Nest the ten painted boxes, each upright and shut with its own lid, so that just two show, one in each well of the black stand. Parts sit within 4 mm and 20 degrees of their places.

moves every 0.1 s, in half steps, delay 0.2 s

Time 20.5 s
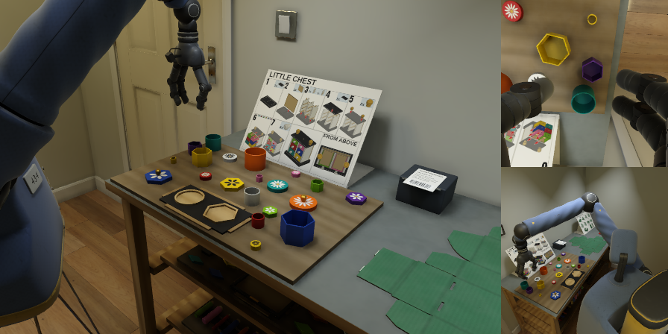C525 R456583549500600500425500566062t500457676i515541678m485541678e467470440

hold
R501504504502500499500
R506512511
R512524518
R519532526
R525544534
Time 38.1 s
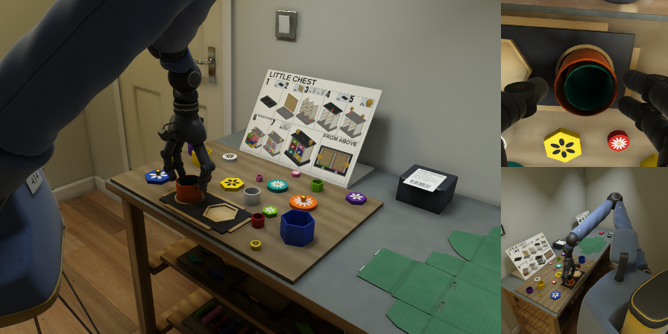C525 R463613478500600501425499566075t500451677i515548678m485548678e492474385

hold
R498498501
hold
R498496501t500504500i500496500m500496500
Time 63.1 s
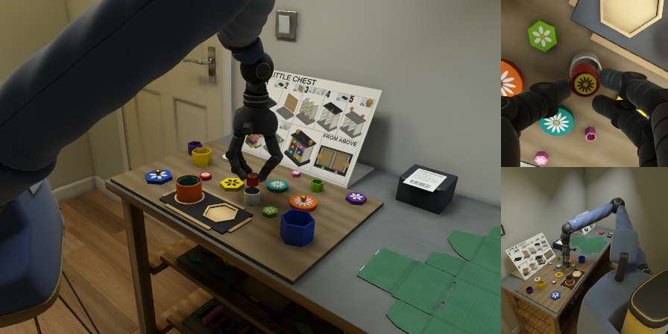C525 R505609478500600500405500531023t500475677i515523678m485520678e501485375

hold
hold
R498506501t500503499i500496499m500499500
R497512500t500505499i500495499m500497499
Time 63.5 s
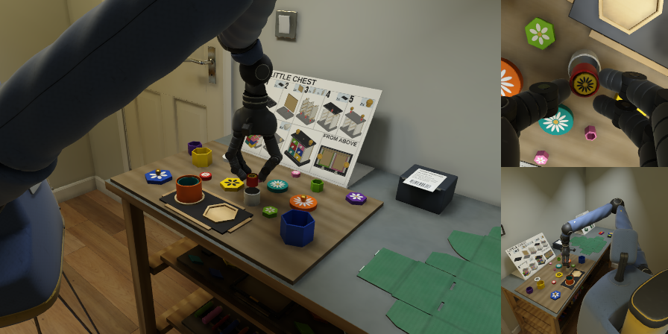C525 R505609479500600500405500532024t500475677i515523678m485520678e502486375

R497512500501500502500t500506499i500494499
R497508500
R497508500t500504499
R497510500502500499500t500502499i500495498m500501500
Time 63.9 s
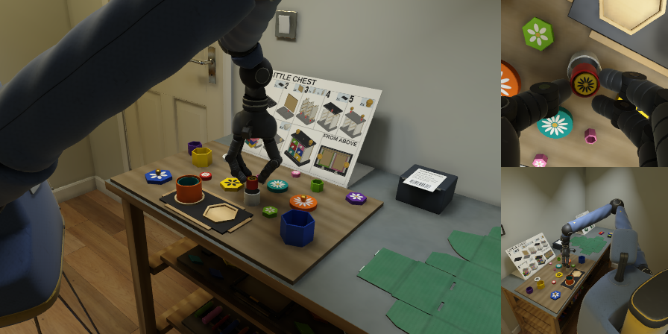C525 R505612479500600501405500532022t500476676i515523678m485518677e503487375

R498514501t500501500i500496499m500501501
R498516501m500502501
R498512501t500501500i500497499
R497506500
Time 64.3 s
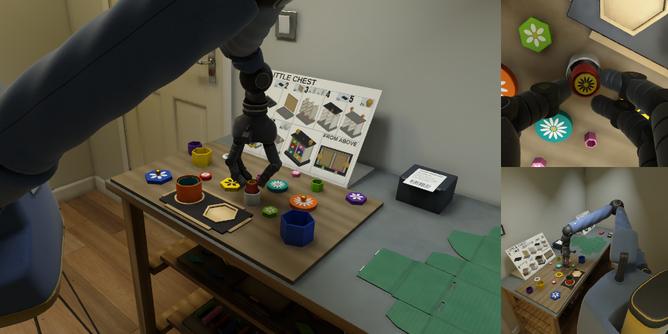C525 R505614479500600502405499532022t500476677i515523678m485518677e504489374

Rt500501499m500501500
Ri500498499
R497498503m500501500
Ri500497499
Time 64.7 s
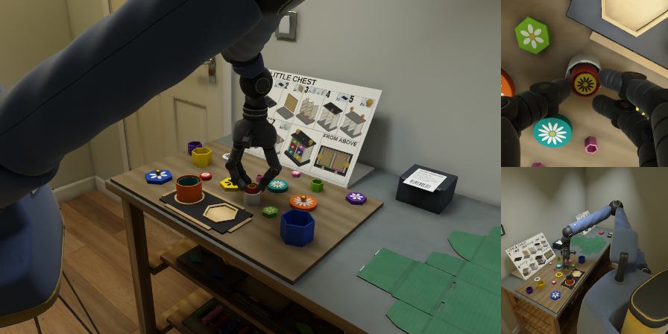C525 R505617478500600502405499532024t500475677i515523678m485520678e505490375

R498498501t500504499i500496499m500499500
Rt500505499i500495499m500498499
Rt500497500i500502500m500503500
Rt500498499m500503500
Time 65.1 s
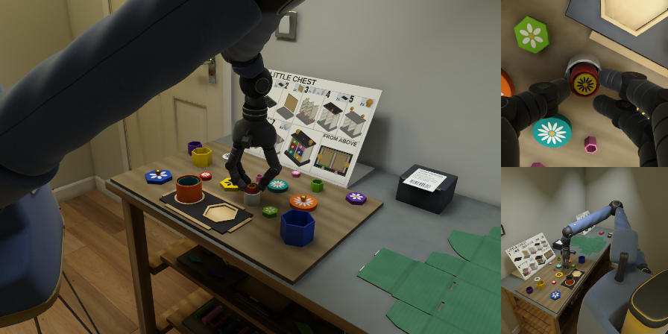C525 R505617479500600502405499532024t500475676i515523678m485520678e505490375

Rt500498499i500502499
Rt500497499i500502499m500503500
Rt500495501i500503500m500503500
Rt500494501i500504500m500503500
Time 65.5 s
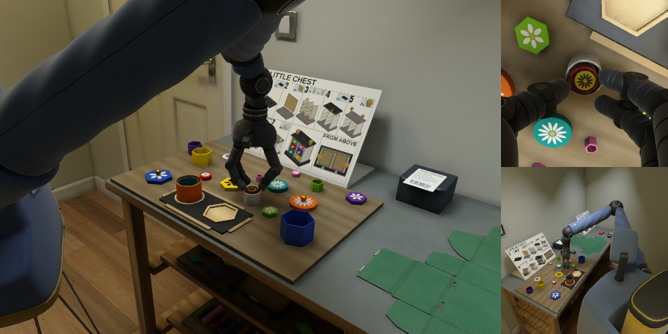C525 R505617479500600502405499532027t500474676i515525678m485522678e505490375

Rt500494501i500504500m500504500
Rt500495500i500504500m500504500
Rt500495500i500504500m500504500
Rt500496500i500505500m500504500
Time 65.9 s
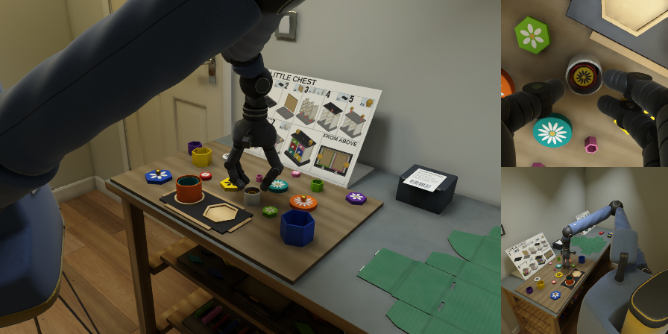C525 R505617479500600502405499532036t500468676i515528677m485526678e505490375

Rm500504500
hold
Rt500499500
R497492503t500505500i500496500m500499500
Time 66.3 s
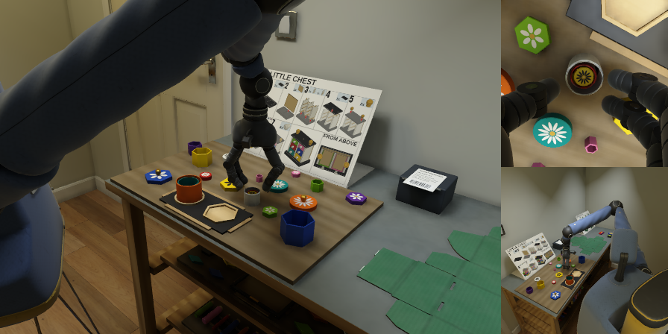C525 R505617479500600502405499532046t500463676i515533678m485530678e505490375

R495482504497500500500
R488476510
R474476522497502500500i500499500m500498500e488484523
R458482537500504500500t500504499i500497500m500496500e489486537
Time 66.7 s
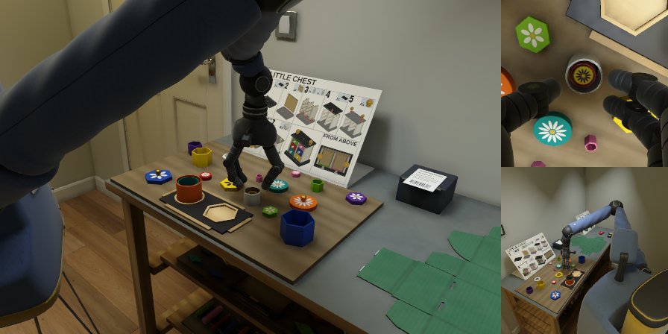C525 R504615479500600501405500532043t500466676i515532678m485531678e504490375

R445492553500506500500t500501500i500500501m500499500
R436504560500506500500m500501500
R428512567500508500500
R425514569500508500500e497510578
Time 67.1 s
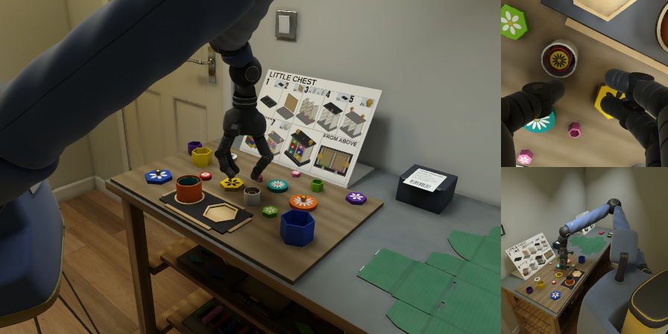C525 R497612486500600500406500535037t500469676i515529678m485528678e502486383

R425518569500508500500e494510580
R431518561501508502500e494514575
R441516554501506502500
R452512542501504502500
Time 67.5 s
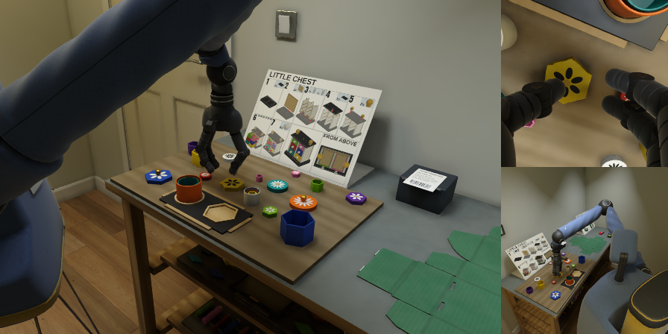C525 R482615500501600500408501540039t500469676i515530678m485530678e501488401

R463510533
R477506522500502500500
hold
R496498501
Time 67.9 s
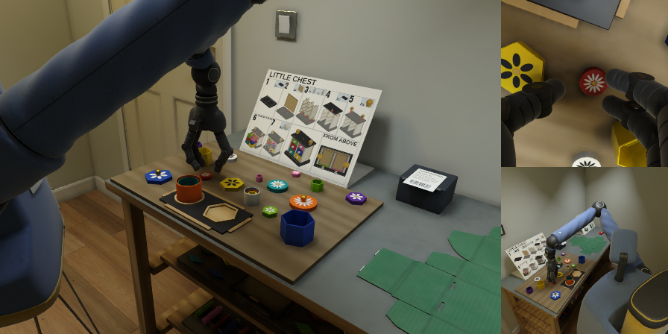C525 R472619510500600500410500543039t500469676i515530678m485530678e500490412

hold
hold
R498510501
R497522503
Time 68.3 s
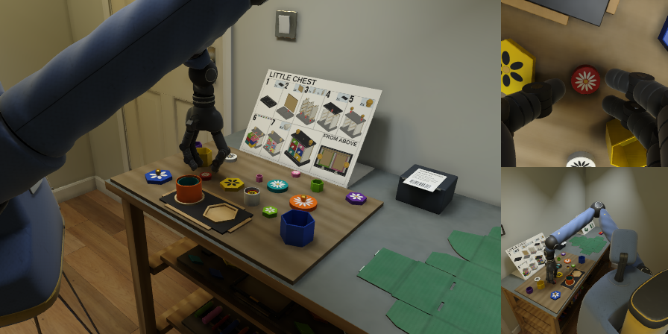C525 R471619511500600500410500544039t500469676i515530678m485530678e500490414

R497528503
R498526501e508516506
R497518500e505510503
R496508501
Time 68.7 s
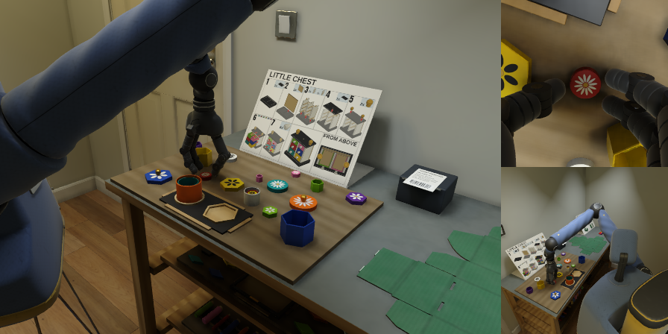C525 R471623511500600500410500544039t500469676i515530678m485530678e501493416

hold
R498502501
hold
Ri500501500
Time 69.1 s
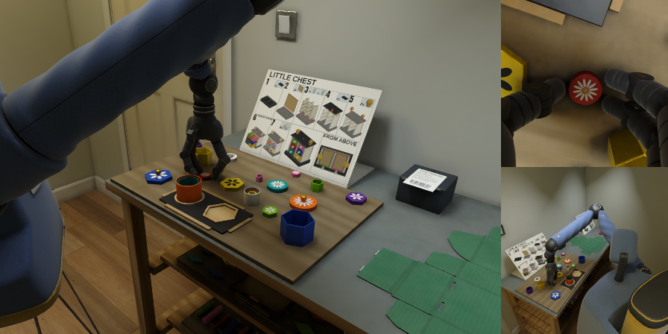C525 R470626511500600500410500544039t500469676i515530678m485530678e501494416

Rt500503501i500496500m500497501
Rt500504500i500495500m500496500
Rt500504500m500496500
Rt500505500i500495500m500495500
Rt500505500i500496500m500495500
R496502501501500502500t500506500
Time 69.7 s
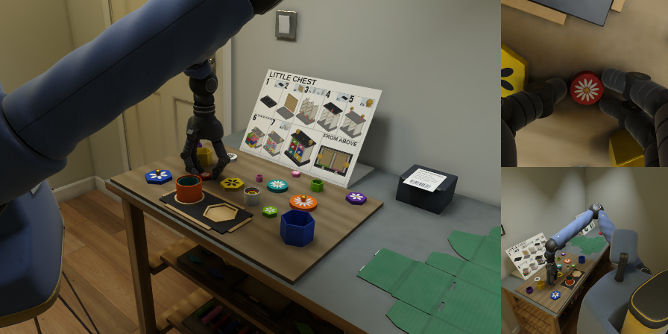C525 R471626511500600500410501544034t500470677i515526678m485527678e501494417

Rt500503499m500499500
Rt500504498i500498499m500499499
Rt500505498
R496500501t500505499
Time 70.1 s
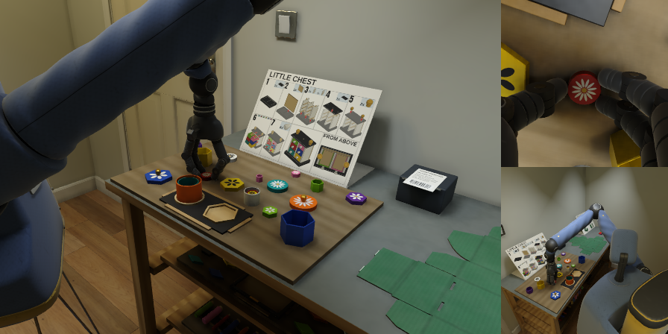C525 R471625511500600500410501544030t500471677i515523678m485523678e501494416

R496496501m500499500
R498488501
R500478500i500498500m500498500
R508470491
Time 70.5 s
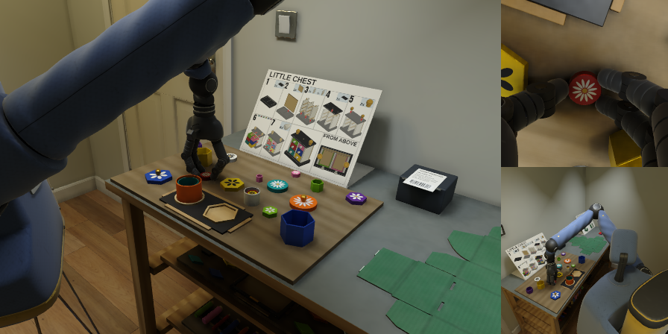C525 R470625511500600500410500544028t500472677i515523678m485523678e501494416

R518464480
R535462464e502480446
R550464451e504480432
R560470441e509486423
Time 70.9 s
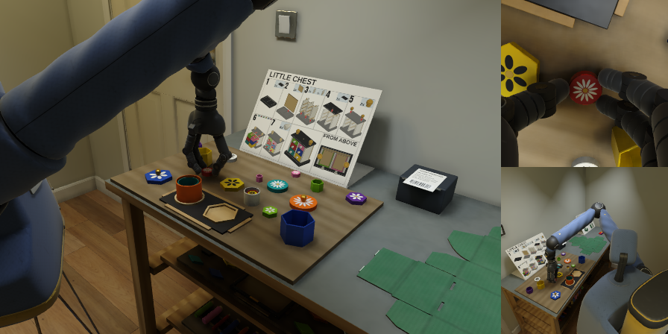C525 R473620509500600500410500544028t500473677i515523678m485523678e501491411

R566474435e508492418
R569478433e508494418
R571480432e506498420
R561486439e505500431
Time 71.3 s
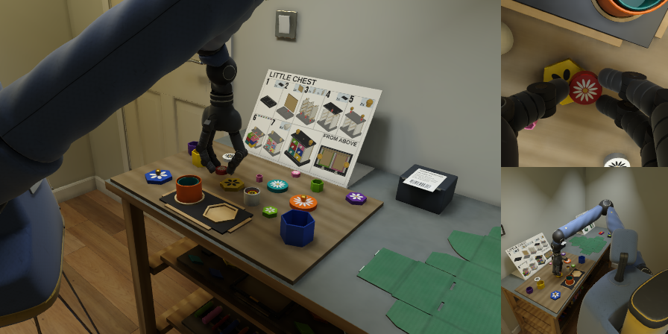C525 R485614497499600501410499544028t500473677i515523678m485523678e502488395

R549492449e504502448
R535500464
R522508479
R510508490
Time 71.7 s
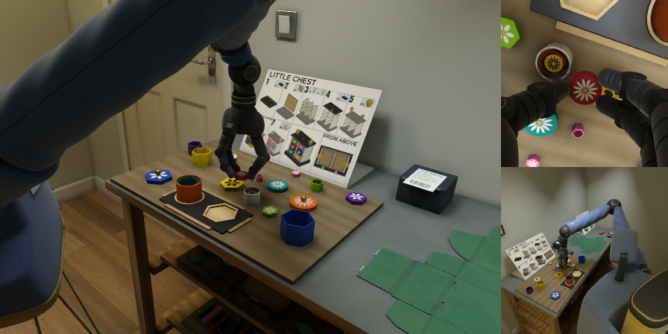C525 R499611483499600501410499544028t500473677i515523678m485523678e503487379

hold
hold
hold
R507502489
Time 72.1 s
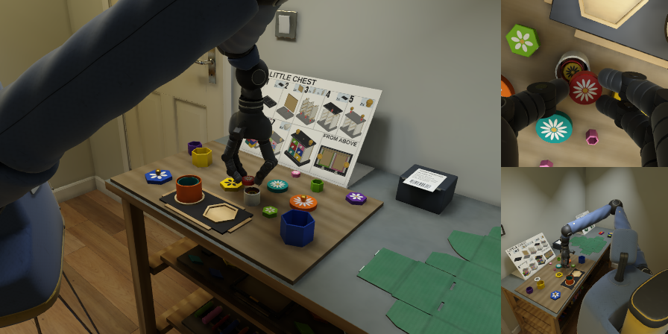C525 R502612480499600500410499544028t500473677i515523678m485523678e504488377

R515508480
R512510483
R504510492
R500510497
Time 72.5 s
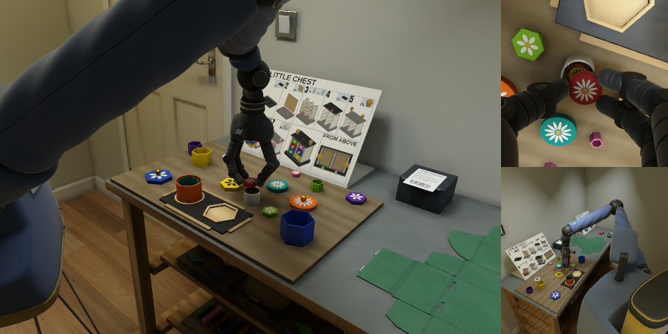C525 R503613478499600500410499544028t500473677i515523678m485523678e504489374

R500510500
R498508501
R497506500
R497502500
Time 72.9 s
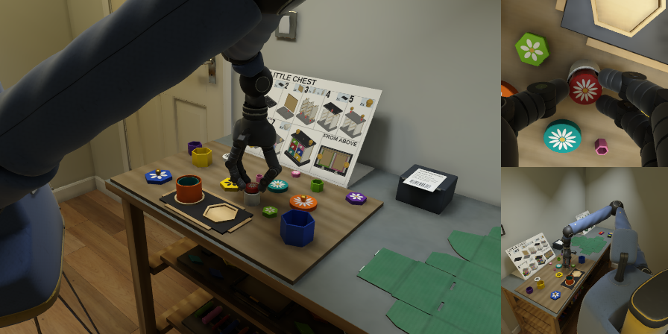C525 R504616477499600500410499544028t500473677i515523678m485523678e505491374

hold
R498498501
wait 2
Rt500498500i500501500m500501500
Rt500499500
hold
Rt500499500i500501500m500501500
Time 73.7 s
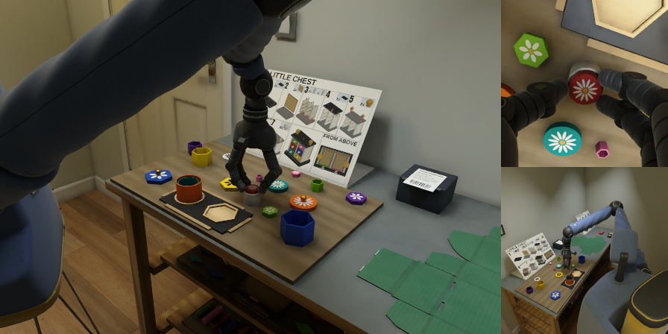C525 R504617477499600500410499544029t500472677i515523678m485524678e506491374

Rt500498500
Ri500501500m500501500
Rt500498500
Rt500498500i500501500m500501500
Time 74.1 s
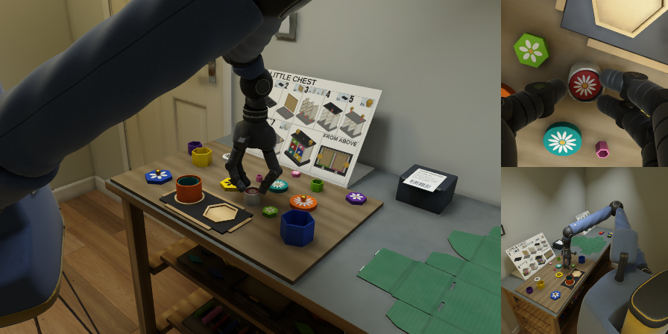C525 R504617477499600500410499544032t500470677i515524678m485525678e506491374

Rt500498500
Rt500498500i500501500m500501500
Rt500498500
Rt500498500i500501500m500501500
R498496501t500499500i500506500m500506500
R497490503t500496500i500510500m500509500
R498484504t500497500
R499480508m500505500
